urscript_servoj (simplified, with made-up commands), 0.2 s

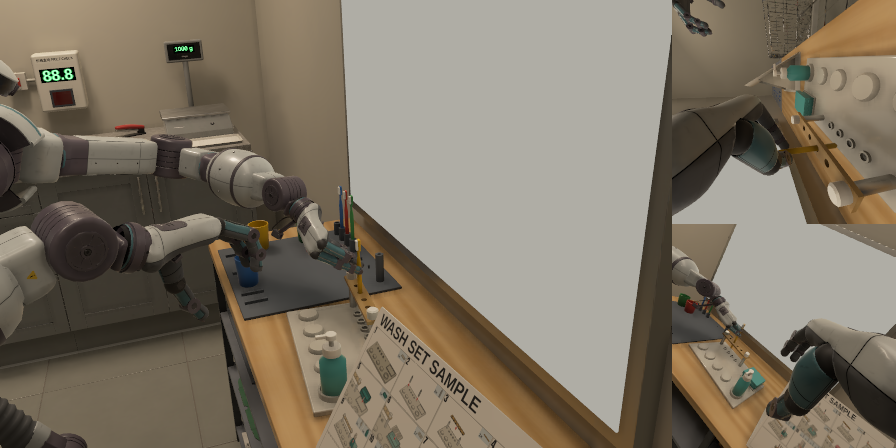R joints -35 77 72 132 95 -37 -3, 567 -374 347, 39 25 -89, 76 46 46, 85, tips 21 5 153, 33 111 155, 9 111 154. L joints 98 45 -82 99 85 -21 -74, 841 27 162, 79 -23 -57, 23 97 -8, 0, tips 22 -46 153, 24 -71 155, 9 -56 79. Torso joints 437. Base. Camera 613 -1239 762, 14 92 -36, 98 -17 -5
right: servoj([-0.6059, 1.3432, 1.2618, 2.3013, 1.6539, -0.6408, -0.0448])
right: rq_move(72)
right: set_thumb([0.021, 0.005, 0.153])
right: set_index([0.033, 0.111, 0.155])
right: set_middle([0.009, 0.111, 0.154])
left: servoj([1.7079, 0.7834, -1.4265, 1.7309, 1.4899, -0.3668, -1.2935])
left: rq_move(255)
left: set_thumb([0.022, -0.046, 0.153])
left: set_index([0.024, -0.071, 0.155])
left: set_middle([0.009, -0.056, 0.079])
set_torso([0.437])
set_base([0.000, 0.000, 0.0000])

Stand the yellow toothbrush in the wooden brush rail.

right: set_thumb([0.022, 0.005, 0.153])
right: set_middle([0.009, 0.112, 0.154])
left: servoj([1.7006, 0.7821, -1.4274, 1.7286, 1.4863, -0.3620, -1.2960])
left: set_thumb([0.026, -0.062, 0.148])
left: set_index([0.028, -0.053, 0.148])
set_base([0.000, 0.000, -0.0001])
